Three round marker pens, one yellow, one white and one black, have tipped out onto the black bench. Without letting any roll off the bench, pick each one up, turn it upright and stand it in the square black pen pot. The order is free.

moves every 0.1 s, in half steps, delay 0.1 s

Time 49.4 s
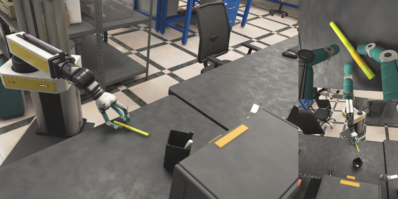C535 R483678459567568472437573527037t500473646i523514647m477513647e422636492

R486518507505508512500
R488516507504506510500
Ri500503501m501503501
R496506502500500504500m500505501
Ri502506502m499506502
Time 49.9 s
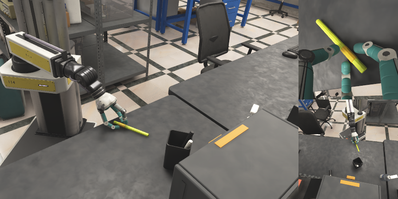C535 R480681460561574470434568533033t500473646i522506645m478507645e423636494

Ri502508502m498507502
Ri503509503m498508503
Rt500503500i497506502m503506502
Rt500504501i495505502m504505502
Rt500504500i495504501m505504501
Rt500505500i495504501m505504501
Rt500505500i495503501m505504501
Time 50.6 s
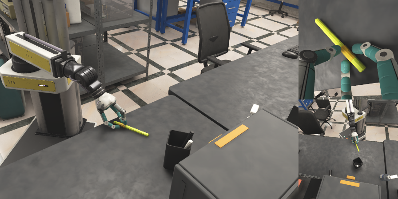C535 R480681460560574470434567533026t500477647i519505645m480505645e423636494

Rt500505500i495503501m504503501
Rt500505500i496503501m504503501
Rt500505500i496502501m504503501
Rt500505500i496502501m504502501
Rt500503498i496502499m503503499
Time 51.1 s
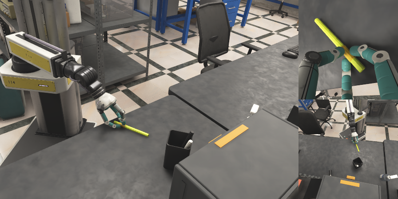C535 R480682460560574470433567533014t500484647i514504646m486504646e423636494

Rt500509495i489498494m511498495
Rt500515491i481493488m519494489
Rt500515492i480492488m520492488
Rt500513493m520492488
Rt500510495i481493488
Rt500509495i483495490m517495490
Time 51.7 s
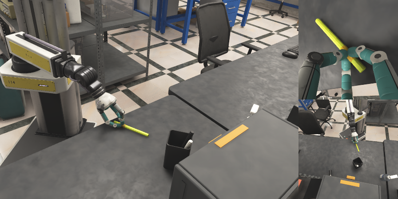C535 R480681460560574470434567533005t500491643i511501644m488501644e423636494

Ri482495489m518495490
hold
R502498500e504494498
R502486500e504482498
R502468500e502466498
R500452500t500507496i482494489m518494489e500456498
R500442500e496452500
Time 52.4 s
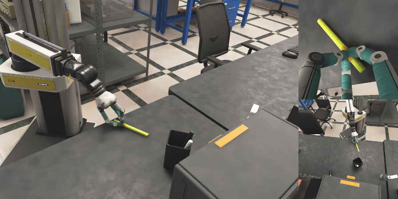C535 R480679460560574470433567533004t500493642i511502644m488502644e423633494

R500440498e494452502
R500442500m519494489e496452500
R500442500t500506497e496452500
R500446500502500504500e498452500
R500446500i481494488e498452500
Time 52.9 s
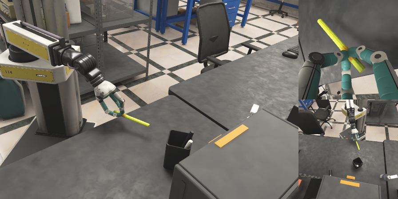C535 R480665460561573470434568532004t500493642i511502644m488502644e422620494

R500446500e498452500
R498446500m519495488e498452502
R498444500e498452500
R500446500e498452500
R500450500e502452500
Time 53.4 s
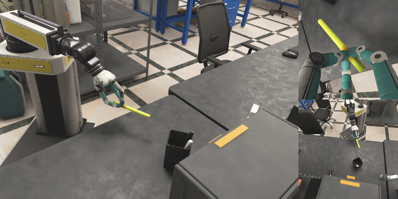C535 R480653460561573470434568532003t500493642i511502644m489502644e422608494

R500460500e506454498
R500474500e504470498
hold
hold
R500500500m520495488
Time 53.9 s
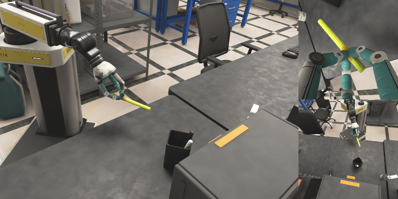C535 R480645460560575470433567533003t500493642i511502644m489502644e423599494

hold
hold
R513490489486486499500
R527480479472472499500
R542472466456458500500t500505498
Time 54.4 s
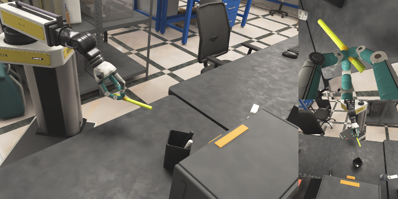C535 R483643458563572469431569521003t500493642i511502644m489502644e424599492

R550464459446450501500
R554458455436446501500i480494487
R554454453432446501500t500505497
R550454453428448504500
R546456456426450504500
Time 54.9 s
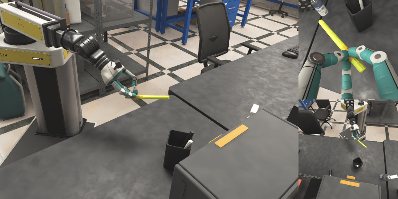C535 R495634448575557466434563460003t500493643i511502644m489502644e429599486

R542458460426454506500m520495487
R538460460428456508500
R536464460426460510500
R532466462426462510500
R530468464424464512500t500504498i480495487
